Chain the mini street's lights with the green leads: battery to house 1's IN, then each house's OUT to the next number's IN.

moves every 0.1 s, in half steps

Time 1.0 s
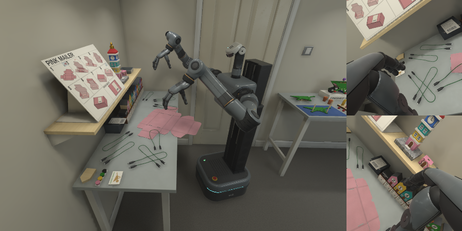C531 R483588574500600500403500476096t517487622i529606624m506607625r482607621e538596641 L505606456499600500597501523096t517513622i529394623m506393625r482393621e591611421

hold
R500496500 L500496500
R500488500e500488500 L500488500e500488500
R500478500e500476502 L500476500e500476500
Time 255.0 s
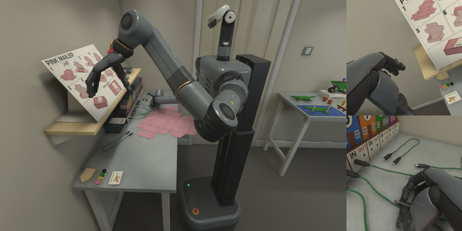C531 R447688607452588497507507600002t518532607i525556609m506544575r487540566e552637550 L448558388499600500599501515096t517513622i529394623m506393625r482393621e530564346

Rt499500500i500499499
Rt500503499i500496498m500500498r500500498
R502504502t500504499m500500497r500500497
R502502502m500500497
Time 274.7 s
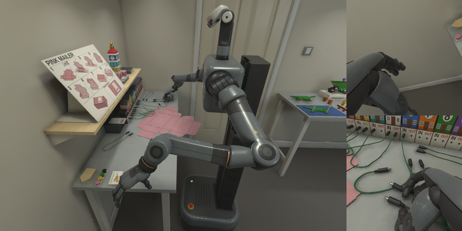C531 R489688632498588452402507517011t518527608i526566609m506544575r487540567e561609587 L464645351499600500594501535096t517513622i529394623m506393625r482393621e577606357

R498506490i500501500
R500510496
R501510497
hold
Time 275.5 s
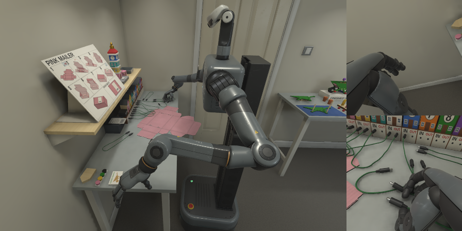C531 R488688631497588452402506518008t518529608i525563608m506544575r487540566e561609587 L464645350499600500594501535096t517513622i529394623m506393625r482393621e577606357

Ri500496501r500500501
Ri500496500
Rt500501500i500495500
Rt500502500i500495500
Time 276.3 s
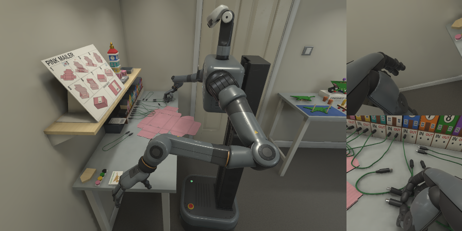C531 R488688630497588452402506518000t518533609i525555609m506544575r487540567e561609587 L464645351499600500594501535096t517513622i529394623m506393625r482393621e577606357

Rt500505497i499496497m500500497r500500497
Ri500496498m500500497
R504506498m500500497r500500497
R504502498m500500497r500500497
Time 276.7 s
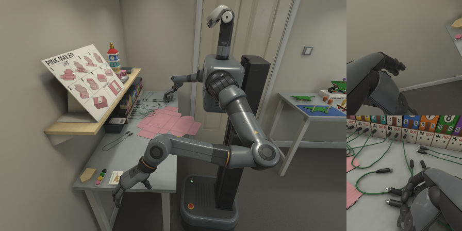C531 R488688630497588452402506517000t517533608i525555608m506544571r487540564e562609587 L464645351499600500594501535096t517513622i529394623m506393625r482393621e577607357

R502494499m500500497r500500497
R502486499
R500482500m500500497r500500497
R500482500t501503499i500497499r500501498
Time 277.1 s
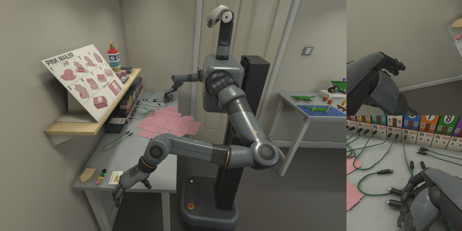C531 R489686630498587452402507517000t517534608i525555609m506544568r487540560e564609588 L464645351499600500594501535096t517513622i529394623m506393625r482393621e577607357

R500490500m500500499r500501499
Rm500500501r500501501 L502500499
hold
L500500500
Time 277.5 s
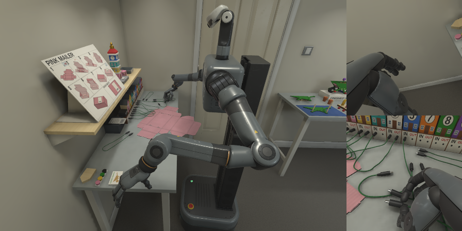C531 R489685630498587452402507517000t517533608i525555609m506544568r487542560e565608588 L464645351499600500594501535096t517513622i529394623m506393625r482393621e578606357

R500498500t501505498i500497498m500500501
R500494500t501506497i500495497m500500499r500500499
R500490500m500500498r500500498
R500488500t501507497m500500497r500501497
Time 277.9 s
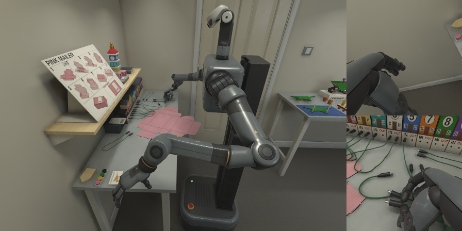C531 R489683630498587452402507517000t517533608i525555609m506544566r487542559e566608588 L464645351499600500594501535096t517513622i529394623m506393625r482393621e577606357

R500488500m500500497
hold
hold
hold
R497492499500502500500
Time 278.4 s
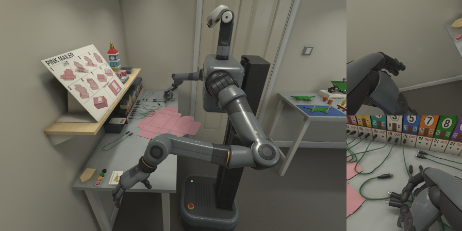C531 R489682630498587452402507517000t516534608i525555609m506544564r486543557e567607588 L464645351499600500594501535096t517513622i529394623m506393625r482393621e577606357

R496486500502506499500e520488507 L498500501
R489484494502514499500
R479484485502520499500
R469490478502528499500
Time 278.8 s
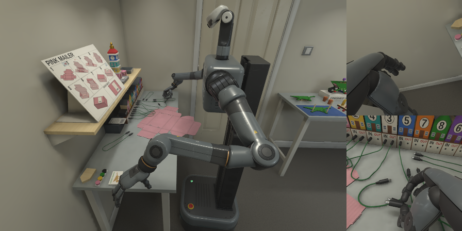C531 R486679629494588453404508526000t516534608i525555609m506544564r486543557e573605589 L464645351499600500594501535096t517513622i529394623m506393625r482393621e577607357

R460496473502534499500 L502500499
R458500472502536499500i500494497m500501499r500500499
R458498472504536498500t502508496i500493496
R458498472504538498500t502509496i499492496
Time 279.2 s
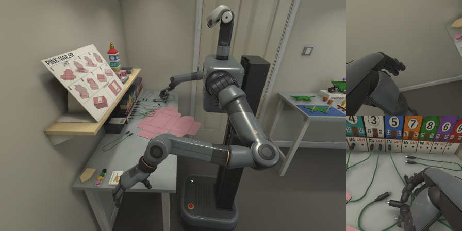C531 R477678623484589457414508550000t516534608i525555609m506545563r486543557e578603590 L464645351499600500594501535096t517513622i529394623m506393625r482393621e577607357

R457498470502538499500t502511495i499491495
R459500470500538500500t502512494
R456500469500538500500t503513493i499490493
R456500469501538497500e487554469
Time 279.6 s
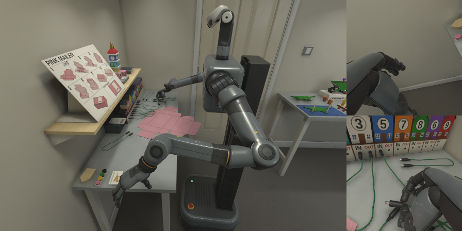C531 R467678616474589463431509571000t516534608i525555609m506545563r486543556e579607587 L464645351499600500594501535096t517513622i529394623m506393625r482393621e577607357

R457498470501538497500
R457498470502538499500i499490494
R457500470502538499500
R457500470501538497500
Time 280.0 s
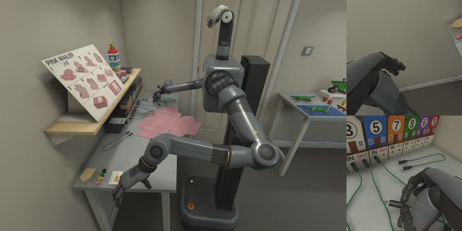C531 R458678610466590472453510588000t516534609i525554609m506545563r486543556e573619579 L464645351499600500594501535096t517513622i529394623m506393625r482393621e577607357

R457500470501536497500t503511494i499491495
R456498469501536497500t503512494
R456498469501536497500
R456498469501536497500t503510495i500492496
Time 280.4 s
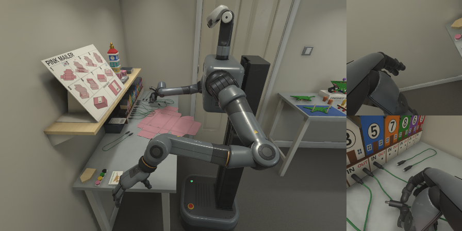C531 R448677605461590482479511597000t516534609i525554609m506545563r486543556e561627571 L464645351499600500594501535096t517513622i529394623m506393625r482393621e577607357

R456500469501538497500t503509495i500493496
R456498469499538498500t502508496i499494497
R456498469499536498500t502507496i500495497
R459502474500532500500
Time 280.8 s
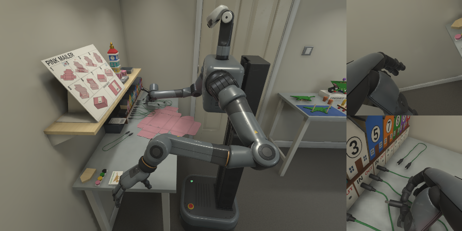C531 R439677599459591492506512599000t516533609i525554609m506545563r486543556e546630562 L464645351499600500594501535096t517513622i529394623m506393625r482393621e577607357

R460506478502526499500
R463510485501518497500
R466514493499510498500
R477514497500504500500
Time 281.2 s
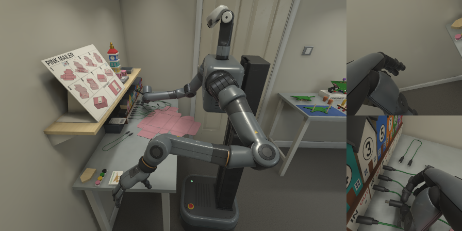C531 R431679596459591498521511597000t517534608i525555609m506545563r486543556e534628557 L464645351499600500594501535096t517513622i529394623m506393625r482393621e577607357

R487510499
R494504501
hold
hold
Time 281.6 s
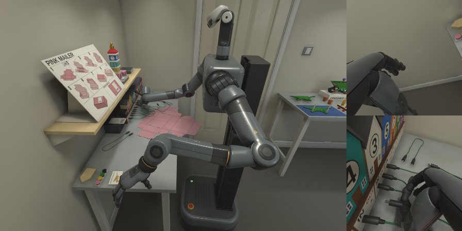C531 R429681595459591499521511597000t517534608i525555609m506545563r486543556e532628556 L464645351499600500594501535096t517513622i529394623m506393625r482393621e577607357

hold
hold
R494502501
R488504498
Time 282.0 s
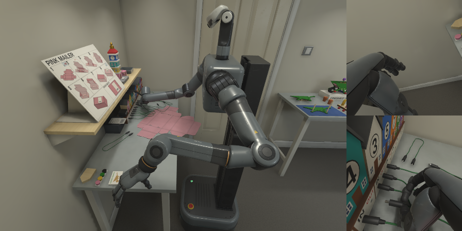C531 R429681596459591499521511597000t517534608i525555609m506545563r486543556e531627556 L464645351499600500594501535096t517513622i529394623m506393625r482393621e577607357

R481504497498498501500
R478504499
R480504500
R483502501
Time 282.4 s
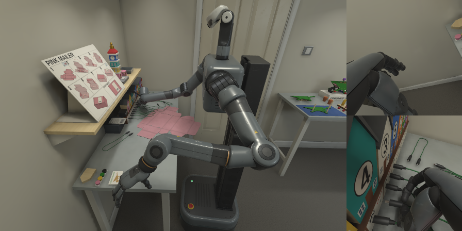C531 R424682595459591498520512597000t517534608i525555609m506545563r486543556e527625554 L464645351499600500594501535096t517513622i529394623m506393625r482393621e577607357

R487502499
R488500498
R493500499
R492498501t502508497i500494497
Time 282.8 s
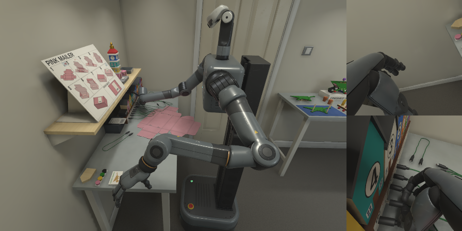C531 R422682595459591498521512597000t516534608i525555609m506545563r486543556e524624554 L464645351499600500594501535096t517513622i529394623m506393625r482393621e577607357

Rt502509496i499493496
R496500500t502510495i499492495
Rt503511495i499491495 L499500498
Rt504512495i499490494
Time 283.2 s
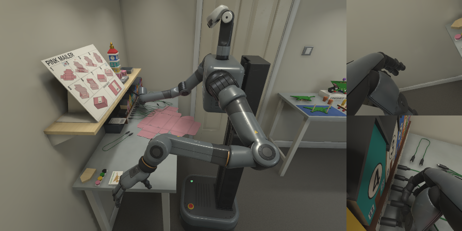C531 R421682595459591498521512597000t515534608i525555609m506545563r486543556e524624553 L464645351499600500594501535096t517513622i529394623m506393625r482393621e577607357

Rt504512494 L500500500
R497500499t504514493i499487492
R493498494t505518490i499484489
R488496492501498502500t506519489i499483488
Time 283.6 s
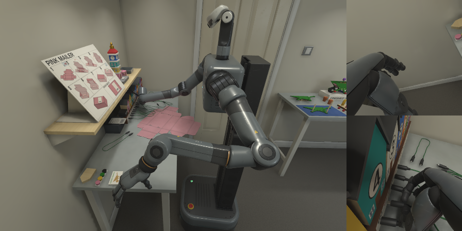C531 R421682595459591498521512597000t514534608i525555609m506545563r486543556e523624553 L464645351499600500594501535096t517513622i529394623m506393625r482393621e577607357

R485496489
R485496489501500502500t507519490i499483488
R483498492
R486500497t505511495i499490494
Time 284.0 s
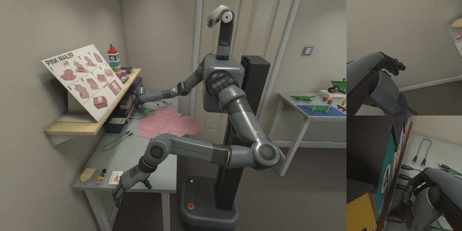C531 R419681593458591498520511597000t515545603i524546604m506545563r486543556e521623552 L464645351499600500594501535096t517513622i529394623m506393625r482393621e577607357

Rt504505499i499494498
Rt504502501i500496500r500501499 L501498502
Rt505503500i500495498
Rt505505499 L498500501
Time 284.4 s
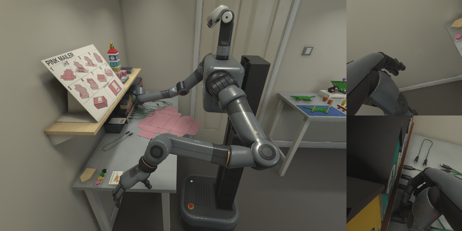C531 R418681593458591498520512597000t513544605i524546607m506545563r486543556e520622552 L464645351499600500594501535096t517513622i529394623m506393625r482393621e577607357

R500500500501500502500r500500501
R496500500501500506500t505506498i499494496
R490502498503502512500
R488502497504502514500
